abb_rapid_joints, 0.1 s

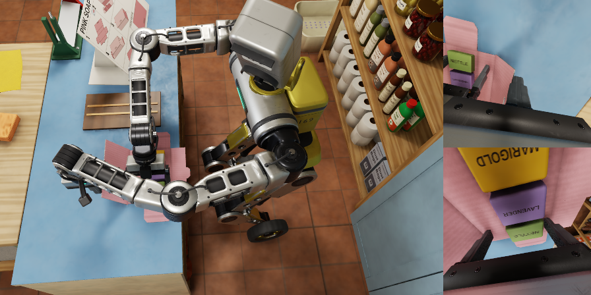R joints 91 10 -102 91 -90 53 1, 423 111 17, 7 42 -90, -99 16 0, 102. L joints 93 13 -87 51 92 -98 119, 570 110 93, -6 1 -100, 98 -16 -6, 0. Torso joints 309. Base. Camera 340 567 1121, -14 -44 -89, -97 24 3
T_ROB_R: MoveAbsJ [90.9,9.6,-101.8,91.1,-89.7,53.0,0.8], vmax, fine, tool0;
T_ROB_R: g_MoveTo 102.2;
T_ROB_L: MoveAbsJ [92.9,12.9,-87.3,50.7,91.8,-97.6,118.6], vmax, fine, tool0;
T_ROB_L: g_MoveTo 0.0;
Set_torso [309.4];
Set_base [0.0,0.0,0.0];

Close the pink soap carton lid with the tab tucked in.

T_ROB_R: MoveAbsJ [90.4,9.2,-102.3,90.4,-89.9,53.0,0.9], vmax, fine, tool0;
T_ROB_R: g_MoveTo 102.1;
T_ROB_L: MoveAbsJ [94.5,16.2,-88.4,57.3,95.8,-100.2,122.3], vmax, fine, tool0;
Set_torso [308.5];
Set_base [-0.1,0.1,0.0];
